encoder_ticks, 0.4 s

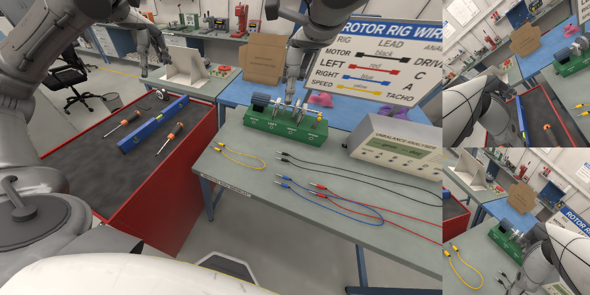R joints 104 50 -61 104 -100 97 -105, 547 -36 381, 0 0 -100, 100 0 0, 73, tips 9 -10 133, 17 108 135, 6 49 91, -12 45 91. L joints 58 79 -17 124 81 -99 52, 569 362 389, 0 0 -100, -100 0 0, 104, tips 9 10 133, 25 -112 135, 6 -113 135, -11 -113 131. Torso joints 728. Base. Camera 132 23 565, 65 19 -74, 28 -96 0
3236,2619,1354,3234,905,3149,856,73,9,-10,133,17,108,135,6,49,91,-12,45,91,2705,2951,1852,3455,2964,925,2645,104,9,10,133,25,-112,135,6,-113,135,-11,-113,131,728,0,0,2048

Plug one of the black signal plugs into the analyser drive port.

3233,2620,1353,3235,904,3147,855,69,10,-6,134,16,109,135,7,47,80,-10,43,71,2705,2951,1852,3454,2964,925,2644,104,9,10,133,25,-112,135,6,-113,135,-11,-113,131,728,0,0,2048
